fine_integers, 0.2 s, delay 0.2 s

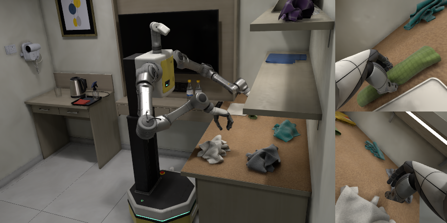R 551 -225 153, 16 6 -99, 93 33 17, 22, tips 15 32 134, 25 70 135, 7 70 136, -11 70 131. L 651 426 24, 5 0 -100, -100 0 -5, 37, tips 14 -22 135, 25 -75 135, 7 -75 135, -11 -74 132. Base. Camera 884 -1787 887, -37 85 -36, 92 38 -7
55068,-22482,15289,17501,24816,2160,2218,1541,3151,13432,2509,7004,13545,668,6974,13562,-1123,7018,13144,65073,42560,2404,-21927,21998,-642,3655,1384,-2210,13467,2485,-7492,13545,680,-7478,13529,-1131,-7391,13184,0,0,0

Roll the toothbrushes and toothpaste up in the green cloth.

55058,-22493,15288,17502,24820,2168,2202,1536,3212,13410,2493,7076,13545,673,7038,13548,-1122,7019,13141,65055,42492,2122,-22131,22200,-270,2176,1553,-3629,13180,2415,-6771,13387,666,-7086,13412,-1126,-7122,13068,0,2,-1
